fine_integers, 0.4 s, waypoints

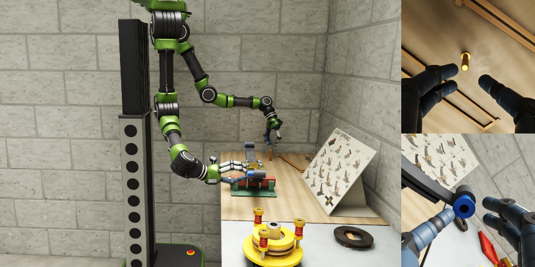R 406 -458 1004, 100 0 7, -6 -50 86, 34, tips 0 -25 145, 12 26 147, -12 25 147. L 627 219 949, 0 0 -100, 64 -77 0, 25, tips 0 21 145, 12 -20 146, -12 -20 146. Base. Camera 307 -1636 1435, -5 97 -23, 100 6 1
40564,-45831,100401,15193,8755,16239,3369,0,-2539,14537,1152,2555,14662,-1151,2526,14661,62694,21871,94902,29487,10727,-36,2461,0,2142,14516,1152,-2038,14644,-1152,-2021,14645,0,0,0

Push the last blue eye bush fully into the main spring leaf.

42191,-46431,101329,15217,8750,16231,3459,0,-2559,14574,1151,2544,14668,-1152,2514,14667,62685,21893,94860,29446,10722,18,2502,0,2169,14523,1151,-2086,14682,-1152,-2010,14650,4,1,-5
